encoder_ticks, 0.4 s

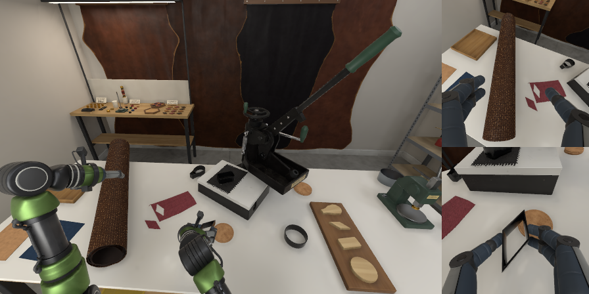R joints -39 10 110 -18 -64 138, 588 32 967, 66 -35 -67, -46 -89 0, 34, tips 0 -25 144, 12 26 146, -12 26 146. L joints 25 36 124 51 -110 103, 623 366 1208, 70 18 -69, 26 -97 0, 100, tips 0 59 145, 12 -58 146, -12 -58 146. Torso joints 597. Base. Camera 124 -3 1626, 85 -5 -52, -6 -100 0
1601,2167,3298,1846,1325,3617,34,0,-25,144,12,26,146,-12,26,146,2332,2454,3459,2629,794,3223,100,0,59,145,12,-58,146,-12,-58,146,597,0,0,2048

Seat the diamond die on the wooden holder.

1719,2126,3376,1808,1273,3647,19,0,0,134,12,5,139,-12,5,139,2332,2454,3459,2629,794,3223,100,0,60,145,12,-58,146,-12,-58,146,597,0,0,2048
